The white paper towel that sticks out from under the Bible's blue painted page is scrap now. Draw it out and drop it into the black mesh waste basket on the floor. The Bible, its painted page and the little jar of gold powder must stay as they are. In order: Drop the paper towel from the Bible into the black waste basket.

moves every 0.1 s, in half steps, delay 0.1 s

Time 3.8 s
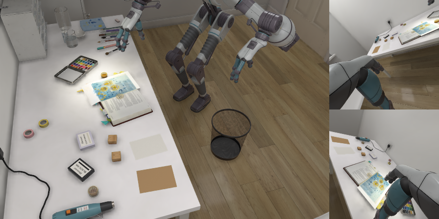C544 R457703581500600500430500428119t521486652i530630654m506630655e405659691 L593714534500600500569500572119t521513652i530370654m506370654e673723622

hold
Le493508498
Le482522493
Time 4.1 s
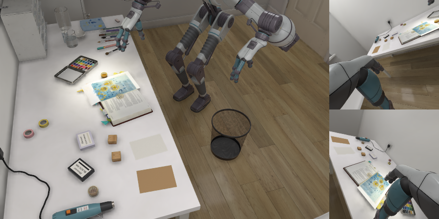C544 R457703581500600500430500428119t521486652i530630654m506630655e405659691 L593714534500600500569500572119t521513652i530370654m506370654e673723622

Le474530490
Le471532489
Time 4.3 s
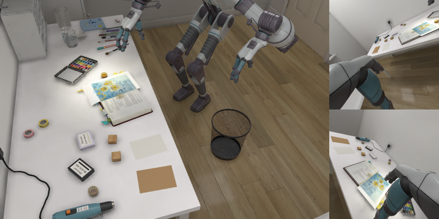C544 R457703581500600500430500428119t521486652i530630654m506630655e405659691 L593714534500600500569500572119t521513652i530370654m506370654e670727621

Le469532489
Le469532489
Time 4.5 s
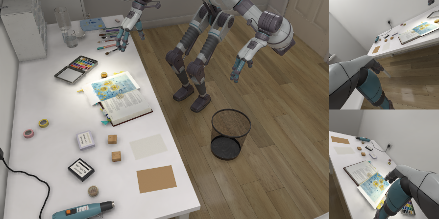C544 R457703581500600500430500428119t521486652i530630654m506630655e405659691 L593714534500600500569500572119t521513652i530370654m506370654e669728620

Le467530487
Le467530487
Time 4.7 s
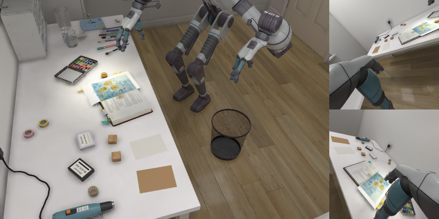C544 R457703581500600500430500428119t521486652i530630654m506630655e405659691 L593714534500600500569500572119t521513652i530370654m506370654e664734618

R498500504 L492500499500502500500t500497501i500503501m500503500e472522486
R495504514 L478500501500506500500t500494501i500506501m500507500e483506488
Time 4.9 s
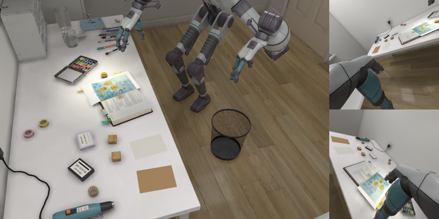C544 R457703581500600500430500428119t521486652i530630654m506630655e405659691 L593714534500600500570500572119t521513652i530370654m506370654e662735618

R490506526 L458500502500512500500t500491501i500509501m500510500e492492483
R483508541 L434500506500520500500t500489501i500510500m500511500e492482473
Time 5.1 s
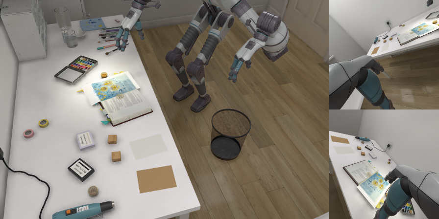C544 R457703583500600500430500428119t521486652i530630654m506630655e404659692 L590714534500600500572500570114t522509653i530375655m506374654e660736616

R479512549 L411502506500526500500t500489500i500510500m500511500e489476463
R477512553 L398504505500530500500t500489500i500510500m500511500
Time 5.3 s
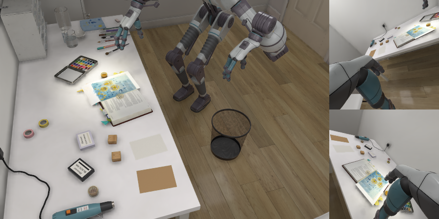C544 R455704588500600500430499428119t521486652i530630654m506630655e402660696 L582714535500600500577500564100t522503654i530382655m506381654e659735614

R479514554 L391506506500534500500t500490500i500511500m500511500
R479512554 L388504505498534501500t500490500i500511500m500511500
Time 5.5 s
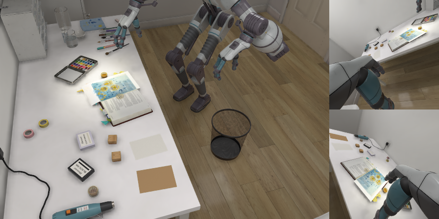C544 R453706593500600499430499428119t521486652i530630654m506630655e400661701 L571715535501600500584499554087t522496653i530388655m506388654e658731609

R479512554 L386502507500534503500t500489500i500511500m500511500
R477512553 L388502508500534503500t500490500i500509500m500505500e468456442
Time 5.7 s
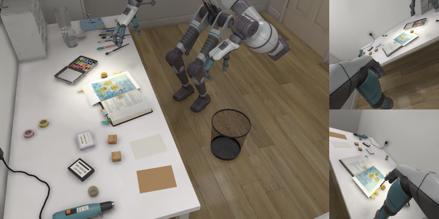C544 R451707599500600499430499428119t521486652i530630654m506630655e397662707 L559715536501600500590499543074t522490654i530395655m506395654e656725603

R478510550 L394502506500532503500t500498500i500504500m500505500e459462443
R481510545 L401504506500530503500t500498500i500503500m500504500e465456448
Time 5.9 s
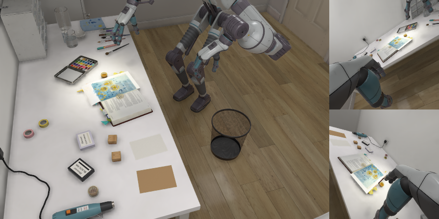C544 R448708605500600499430499428119t521486652i530630654m506630655e395663713 L547716537502600500595498532063t522484653i530401655m506399654e653720597

R485508539 L410502504500528503500t500498500e458466452
R489508531 L412502504500526503500t500495500i500504500m500501500
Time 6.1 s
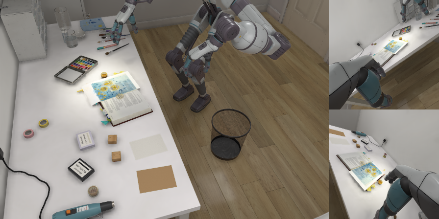C544 R446709610500600499430499428119t521486652i530630654m506630655e393663718 L537716537502600500598498521062t522484654i530402655m506402655e649715591

R490506523 L412502504501526504500t500501500i500501500m500501500
R492506516 L408504502500526503500t500499500m500499500
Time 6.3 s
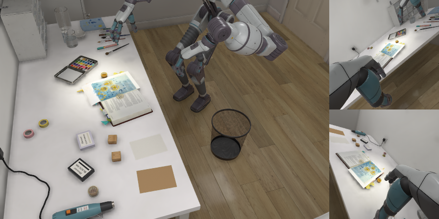C544 R445710613500600500430499428119t521486652i530630654m506630655e392664722 L528716538502600500599498512058t522481654i530404655m506402655e643713586

R496502508 L400504504500530503500m500501500
L391502506498532501500e390514459
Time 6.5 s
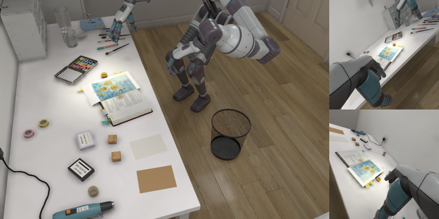C544 R444711614500600500430500428119t521486652i530630654m506630655e391664724 L518717538501600500600499502059t522482654i530403655m506402655e633715581

L386502507498534501500e385508462
L388502505498534501500
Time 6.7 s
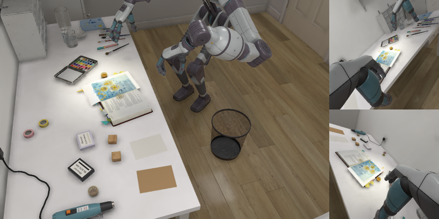C544 R445710614500600500430500428119t521486652i530630654m506630655e391664724 L506717539501600500599499489058t522482654i530403655m506403655e621717577

L388502505500534500500
L389502507500532500500
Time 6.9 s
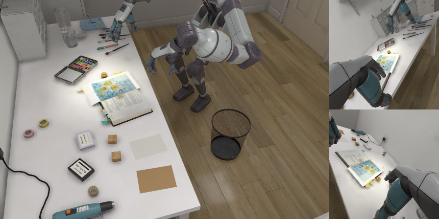C544 R445710614500600500430500428119t521486652i530630654m506630655e391664724 L494718540501600500597499476058t522482654i530403655m506403655e608718573

L389502507498532501500m500499500
L388504505498534501500
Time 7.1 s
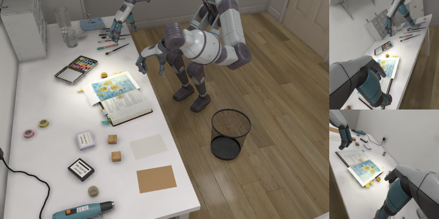C544 R445710614500600500430500428119t521486652i530630654m506630655e391664724 L482718540501600500594499465058t522482654i530403655m506403655e594718571

L388502505498534501500
L386502507498532501500
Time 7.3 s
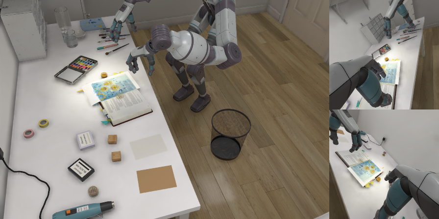C544 R445710614500600500430500428119t521486652i530630654m506630655e391664724 L470718541501600500588499453058t522482654i530403655m506402655e580717570

L388502505498532501500
L389504507500532500500
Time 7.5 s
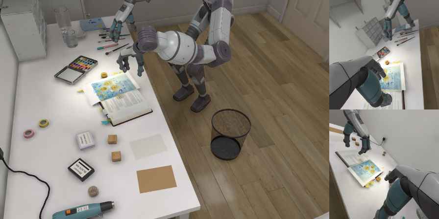C544 R445710614500600500430500428119t521486652i530630654m506630655e391664724 L458719542501600500582499443058t522481654i530403655m506402655e567714570

L388508505498532501500
L390514504497530500500
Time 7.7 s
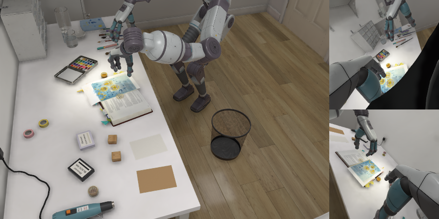C544 R445710614500600500430500428119t521486652i530630654m506630655e391664724 L446719543501600500574500433058t522481654i530403655m506402655e553710571

L394528503497522500500
L404542503498516501500
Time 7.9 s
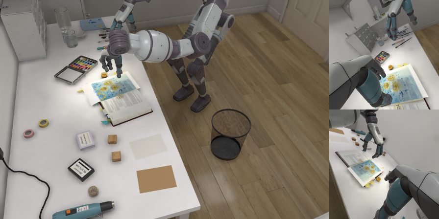C544 R445710614500600500430500428119t521486652i530630654m506630655e391664724 L434721543501600500566499425058t522481654i530403655m506402655e539704574

L417554501
L433554498498502501500
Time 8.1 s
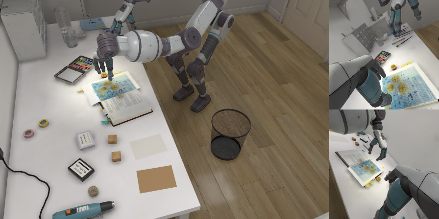C544 R445710614500600500430500428119t521486652i530630654m506630655e391664724 L424726544501600500562500422058t522481653i530403655m506402655e528699578

L455544497
L473530498497500502500
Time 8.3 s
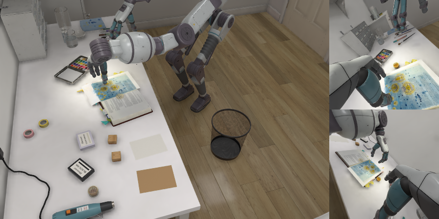C544 R444710614500600500430500428119t521486652i530630654m506630655e391664724 L418732544501600501562500421058t522481654i530403655m506402655e520696582

L489514499
hold
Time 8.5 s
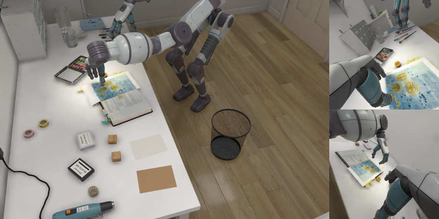C544 R444710614500600500430500428119t521486652i530630654m506630655e391664724 L415735544501600500562499421058t522481654i530403655m506402655e516694584

hold
hold
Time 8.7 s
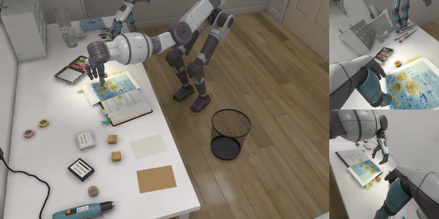C544 R445710614500600500430500428119t521486652i530630654m506630655e391664724 L415735544500600499562499421058t522481654i530403655m506402655e516694584

hold
R500500500
hold
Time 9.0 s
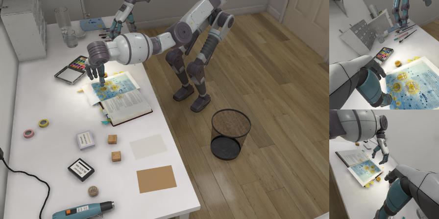C544 R445710614500600500430500428119t521486652i530630654m506630655e391664724 L415735544500600499562499421058t522481654i530403655m506402655e516695584

L502500499
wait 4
L500498500
R500498500e499502498 Le501502494
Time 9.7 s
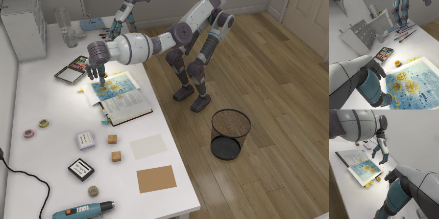C544 R445710614500600500430500428119t521486652i530630654m506630655e391664724 L415735543500600499562499421058t522481654i530403655m506402655e517695584

Re498506497 Le502508493
Re498510497 Le501516492
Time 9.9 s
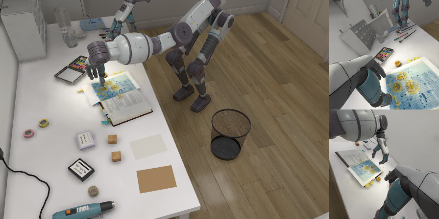C544 R444710614500600500430500428119t521486652i530630654m506630655e391664724 L415734543500600499562499421058t522481654i530403655m506402655e517695583

Re498512497 L499498498e501518492
Re496514495 L500498500e501520492
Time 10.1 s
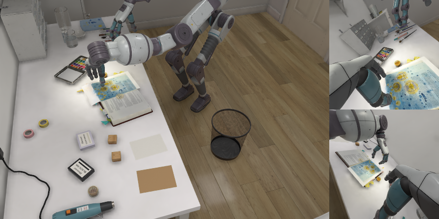C544 R445710614500600500430500428119t521486652i530630654m506630655e391665724 L415735543500600499562499421058t522481654i530403655m506402655e517696583

Re496514495 Le501522489
Re497516492 L500496500e501526489
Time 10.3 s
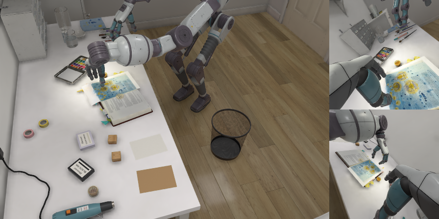C544 R444710614500600500430500428119t521486652i530630654m506630655e390667723 L415735543500600499562499422058t522481654i530403655m506402655e517699582

R500498500e495520491 Le500530487
Re495522491 Le500530487
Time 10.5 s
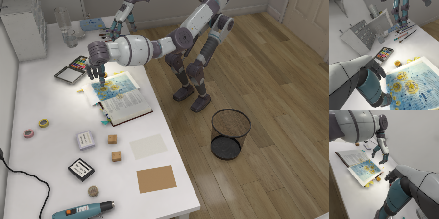C544 R445710615500600500430500428119t521486652i530630654m506630655e390669723 L415734543500600499562499421058t522481654i530403655m506402655e517702580

Re495522491 L500498500e499532486
Re494522489 Le499534486
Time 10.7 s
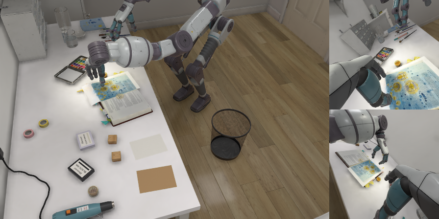C544 R444710614500600500430500428119t521486652i530630654m506630655e389672721 L415734543500600499562499421058t522481654i530403655m506402655e517707578

Re494524489 Le498534484
Re496526488 Le496534485
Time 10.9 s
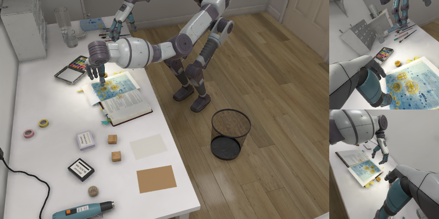C544 R445710614500600500430500428119t521486652i530630654m506630655e389674721 L415734543500600499562499421058t522481654i530403655m506402655e517709577

R500498500e496524488 Le495534486
Re496524488 Le495532486
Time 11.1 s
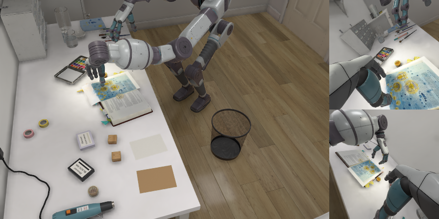C544 R445710614500600500430500428119t521486652i530630654m506630655e388676719 L415734543500600499562499421058t522481654i530403655m506402655e517712576

Re496524488 L501500502e495532486
R500500500e496524488 Le495530486
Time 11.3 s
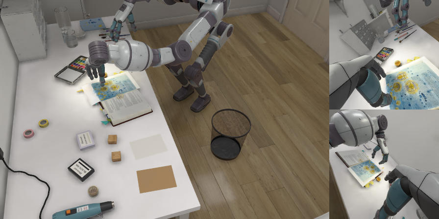C544 R445710614500600500430500428119t521486652i530630654m506630655e388679718 L415734543500600499562499421058t522481654i530403655m506402655e516716574

Re496522488 Le495528486
Re497522487 Le492528486
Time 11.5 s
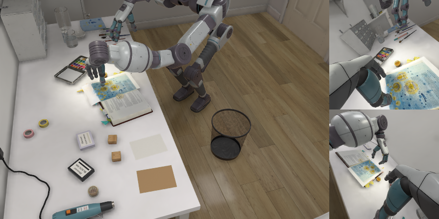C544 R445710615500600500430500428119t521486652i530630654m506630655e387682717 L416734543500600499562499421058t522481654i530403655m506402655e516719573

R500502500e496524485 Le492530486
Re496524485 L500502500e492530486
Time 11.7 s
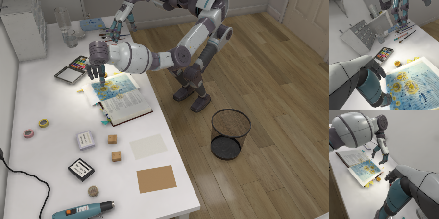C544 R445710615500600500430500428119t521486652i530630654m506630655e387685715 L415734543500600499562499421058t522481654i530403655m506402655e515724571

Re496524485 Le490528487
R500500500e497522487 L500502500e490526487
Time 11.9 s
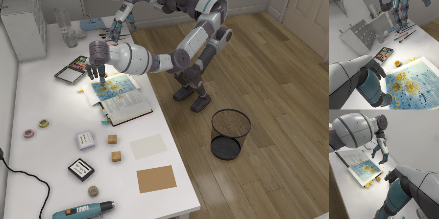C544 R445710615500600500430500428119t521486652i530630654m506630655e386687714 L415734543500600499562499421058t522481654i530403655m506402655e515726570

Re499518488 Le493522490
Re498514491 Le494518492
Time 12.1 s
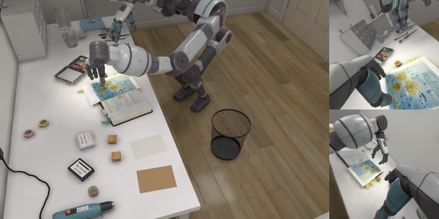C544 R445710615500600500430500428119t521486652i530630654m506630655e386689713 L415734543500600499562499421058t522481654i530403655m506402655e514729569

R499500498e500510493 L500500500e494512495
Re498510494 Le495510496
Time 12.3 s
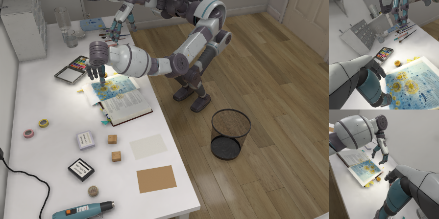C544 R445710614500600500430500428119t521486652i530630654m506630655e386691712 L415734543500600499562499421058t522481654i530403655m506402655e513731568

R500502500e499506496 Le498506497
hold
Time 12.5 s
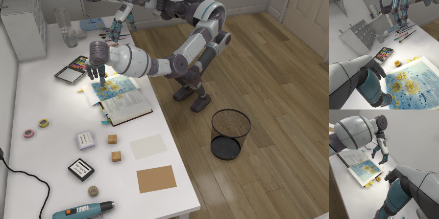C544 R444710614500600500430500428119t521486652i530630654m506630655e386692711 L415734543500600499562499421058t522481654i530403655m506402655e512732567

R500502500
hold
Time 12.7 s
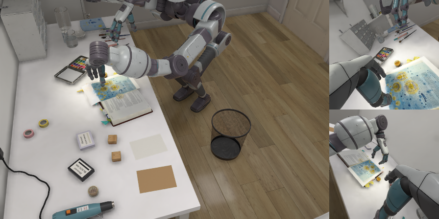C544 R445710615500600500430500428119t521486652i530630654m506630655e386692711 L415735543500600499562499421058t522481654i530403655m506402655e512732567

hold
L499504498
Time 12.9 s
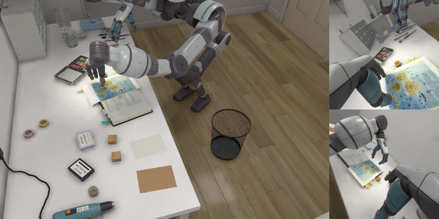C544 R445710615500600500430500428119t521486652i530630654m506630655e386692711 L416734543500600499562499421058t522481654i530403655m506402655e512732567

L492508496
L484512492e493486500
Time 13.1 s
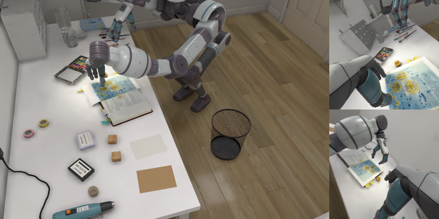C544 R445710614500600500430500428119t521486652i530630654m506630655e386692711 L415735543500600499562499421058t522481654i530403655m506402655e512732567

L473518488e490476503
L465524481e476472511
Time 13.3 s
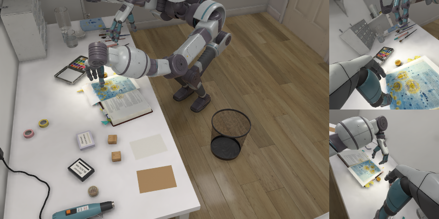C544 R445710614500600500430500428119t521486652i530630654m506630655e386692711 L414736543500600499562499421058t522481654i530403655m506402655e512731567

L461526479e465470520
L460524480
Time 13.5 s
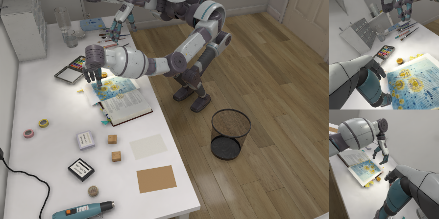C544 R445710614500600500430500428119t521486652i530630654m506630655e386692711 L410738541500600500562500421058t522481654i530403655m506402655e509728569

L469520483
L477514490
